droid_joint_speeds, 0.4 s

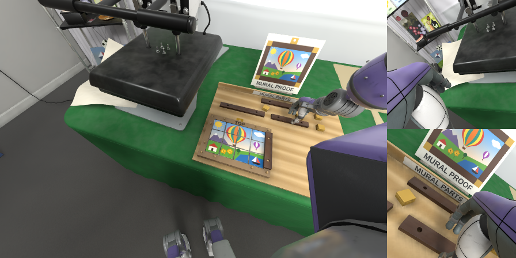R joints -24 125 -24 99 163 22 -8, 400 -554 37, 1 1 -100, 82 -57 0, 39, tips 15 20 124, 24 74 125, 6 74 125, -10 40 66. L joints 108 66 -28 138 92 -115 62, 357 239 408, 0 0 -100, -100 0 0, 96, tips 15 12 123, 21 -106 124, 4 -106 125, -13 -107 122. Torso joints 419. Base. Head -16 57. Camera 158 -20 519, 53 -15 -84, -28 -96 0

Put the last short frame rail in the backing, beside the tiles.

[-0.08, 0.02, 0.03, -0.02, -0.06, 0.02, 0.10, 0.59, 0.000, 0.000, 0.000, 0.000, 0.000, 0.000, 0.000, 0.000, 0.000, 0.000, 0.000, 0.000, 0.00, 0.00, 0.00, 0.00, 0.00, 0.00, 0.00, 0.00, 0.000, 0.000, 0.000, 0.000, 0.000, 0.000, 0.000, 0.000, 0.000, 0.000, 0.000, 0.000, 0.000, 0.000, 0.000, 0.000, 0.00, 0.00]
